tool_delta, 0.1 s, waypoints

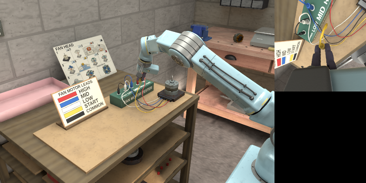R 9 510 1169, -24 94 25, 97 24 3, 12. Base. Camera 1484, 0 45 89, 100 0 0

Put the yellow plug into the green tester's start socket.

R570536497501520482488 B500500500
